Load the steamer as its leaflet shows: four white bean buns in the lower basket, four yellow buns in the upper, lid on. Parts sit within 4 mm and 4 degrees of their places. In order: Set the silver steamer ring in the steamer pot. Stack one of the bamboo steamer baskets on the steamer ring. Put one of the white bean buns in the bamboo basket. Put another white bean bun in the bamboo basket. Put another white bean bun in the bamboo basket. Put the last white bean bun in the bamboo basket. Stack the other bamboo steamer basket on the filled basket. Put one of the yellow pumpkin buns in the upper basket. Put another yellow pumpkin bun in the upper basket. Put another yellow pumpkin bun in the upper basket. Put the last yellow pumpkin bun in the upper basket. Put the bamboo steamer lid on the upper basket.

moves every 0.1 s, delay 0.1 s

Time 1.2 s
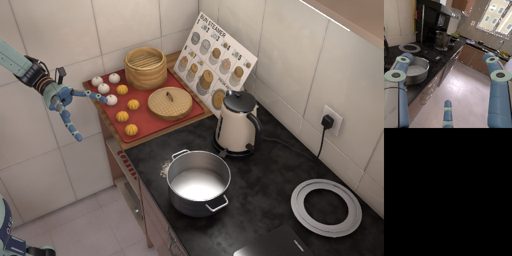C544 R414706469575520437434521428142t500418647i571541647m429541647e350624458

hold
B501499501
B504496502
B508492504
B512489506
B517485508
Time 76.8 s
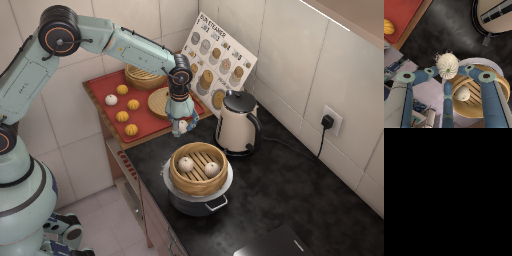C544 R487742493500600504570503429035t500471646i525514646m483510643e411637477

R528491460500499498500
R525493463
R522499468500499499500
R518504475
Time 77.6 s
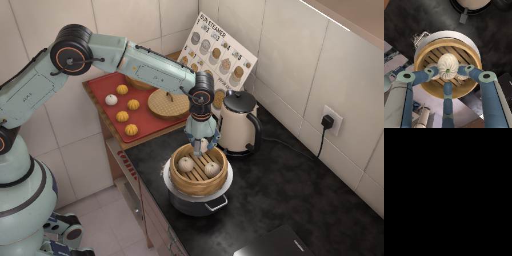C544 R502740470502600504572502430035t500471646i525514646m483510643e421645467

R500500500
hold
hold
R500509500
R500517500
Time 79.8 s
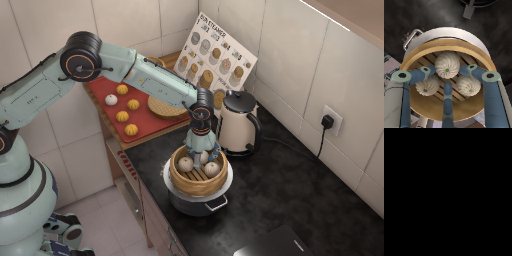C544 R502755470501600504571502430043t500464646i529517645m483510643e425650467

Rt500501500
hold
hold
R500490500500498500500t500501500
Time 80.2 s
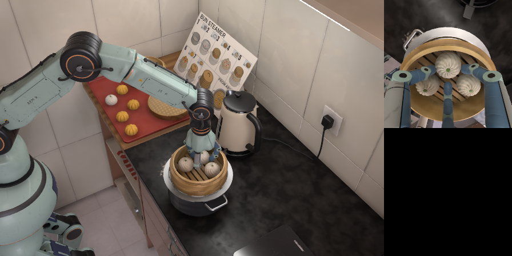C544 R502755470501600504571502430045t500465646i532518646m483510643e425650467

R500480500501495500500t500502500
R499483499500491500500t500500501
R500490499500486500500t500498501
R500495500500483500500t500497501
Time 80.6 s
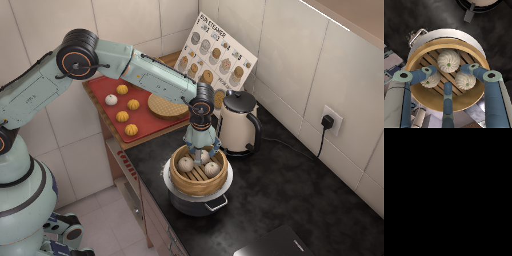C544 R502749470501600505577502436044t500466646i532518646m483510643e423648467

R500496500500483500500t500497500
R499496500500483501500
R499495499500482501500
R500496499500483500500
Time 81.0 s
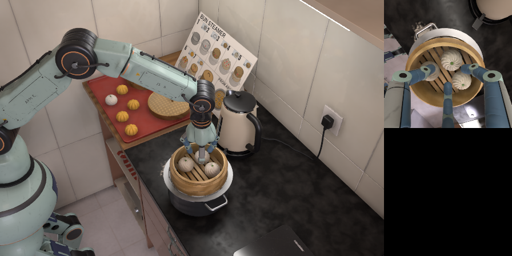C544 R502747470499600505591503458046t500463647i532518646m483510643e423648467

R499496500500483500500
R499496500500482500500
R499496499500482500500
R499497498500483500500
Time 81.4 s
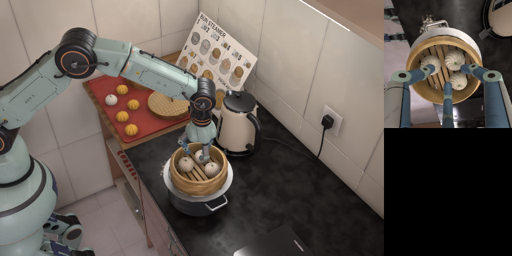C544 R502745470498600504599502484046t500463646i532518646m483510643e423647467

R498497498500483500500
R498497499500483500500
R498497499500483500500
R497497498500482500500
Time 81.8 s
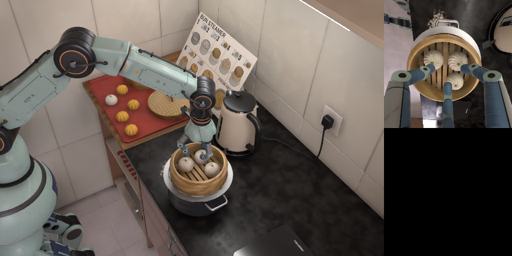C544 R501744469497600504599502510046t500463646i532518646m483510643e422647467

R497498497500482500500
R497499498500483500500
R497499498500483501500
R496499497500482501500
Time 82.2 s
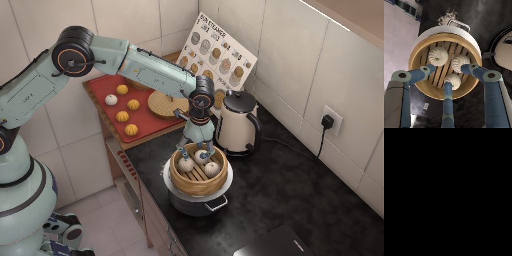C544 R500743468497600503593502536046t500463646i532518646m483510643e421646467

R496500497500483500500
R496500497500484500500
R496500497500484500500
R497501498500487500500
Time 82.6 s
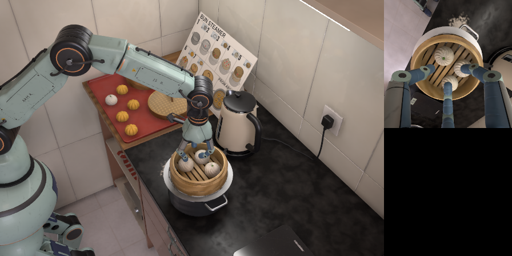C544 R498743467496600502580502559046t500463646i532518646m483510643e421645466

R497502498500490500500
R498501499500494500500
hold
hold
